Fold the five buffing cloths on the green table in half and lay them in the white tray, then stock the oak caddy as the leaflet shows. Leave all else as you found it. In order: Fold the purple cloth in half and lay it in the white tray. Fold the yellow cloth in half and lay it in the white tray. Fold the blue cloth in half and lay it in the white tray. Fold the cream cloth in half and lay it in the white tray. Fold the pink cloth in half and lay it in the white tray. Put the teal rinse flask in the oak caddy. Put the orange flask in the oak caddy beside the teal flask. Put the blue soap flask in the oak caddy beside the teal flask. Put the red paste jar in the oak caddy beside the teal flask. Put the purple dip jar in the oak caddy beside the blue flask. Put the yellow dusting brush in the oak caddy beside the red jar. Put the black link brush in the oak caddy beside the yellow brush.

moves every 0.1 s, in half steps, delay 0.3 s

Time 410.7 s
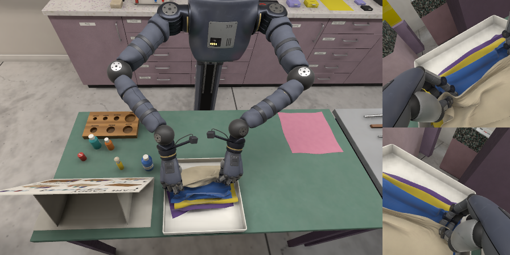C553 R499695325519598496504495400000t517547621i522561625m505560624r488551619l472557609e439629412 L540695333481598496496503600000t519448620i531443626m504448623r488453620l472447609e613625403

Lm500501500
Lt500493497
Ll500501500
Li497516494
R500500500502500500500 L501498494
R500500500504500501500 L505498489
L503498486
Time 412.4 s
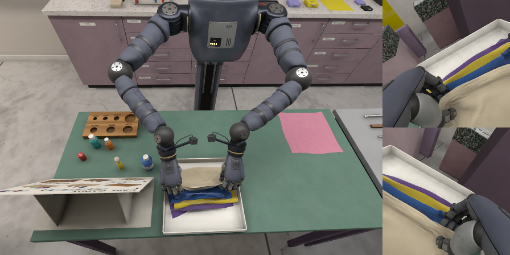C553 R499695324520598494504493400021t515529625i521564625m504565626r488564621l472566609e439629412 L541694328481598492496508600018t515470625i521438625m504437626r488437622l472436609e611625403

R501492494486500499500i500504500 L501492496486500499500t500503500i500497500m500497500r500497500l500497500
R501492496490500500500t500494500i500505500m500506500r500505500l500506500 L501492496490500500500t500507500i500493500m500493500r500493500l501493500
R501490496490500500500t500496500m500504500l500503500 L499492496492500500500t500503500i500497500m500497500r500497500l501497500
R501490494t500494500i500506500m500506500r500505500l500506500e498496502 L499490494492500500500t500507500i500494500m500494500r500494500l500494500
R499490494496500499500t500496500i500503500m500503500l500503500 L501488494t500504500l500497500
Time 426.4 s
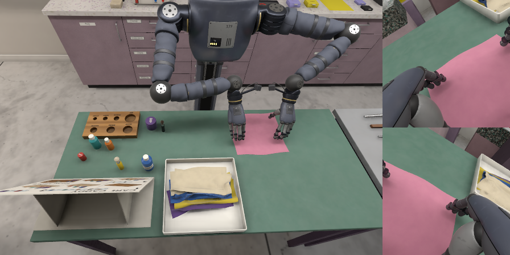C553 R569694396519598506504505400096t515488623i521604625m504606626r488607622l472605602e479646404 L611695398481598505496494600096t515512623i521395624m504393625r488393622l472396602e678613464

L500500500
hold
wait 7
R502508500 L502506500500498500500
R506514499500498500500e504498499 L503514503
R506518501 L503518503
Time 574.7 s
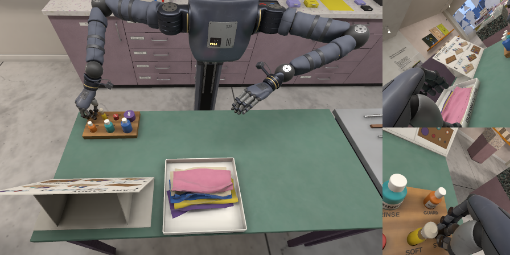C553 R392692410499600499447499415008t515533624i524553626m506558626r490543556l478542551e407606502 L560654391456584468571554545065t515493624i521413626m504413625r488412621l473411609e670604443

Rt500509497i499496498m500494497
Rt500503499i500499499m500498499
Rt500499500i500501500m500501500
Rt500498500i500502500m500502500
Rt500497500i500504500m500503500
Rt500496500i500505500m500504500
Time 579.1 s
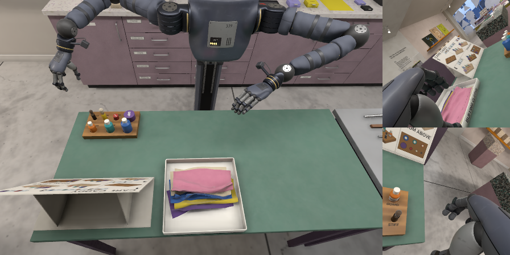C553 R375656427500600500453500412065t515507624i524587626m507586626r490540566l479539560e417599522 L560654391456584468571554545065t515493624i521413626m504413625r488412621l473411609e670604443

hold
hold
hold
hold
hold
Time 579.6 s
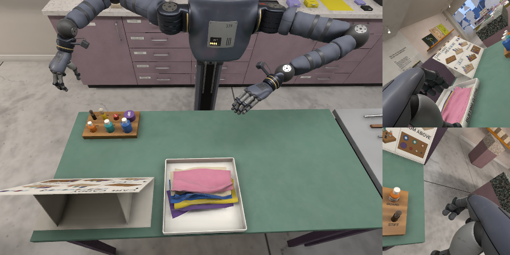C553 R375656427500600500453500412065t515507624i524587626m507586626r490540566l479539560e417599522 L560654391456584468571554545065t515493624i521413626m504413625r488412621l473411609e670604443

done
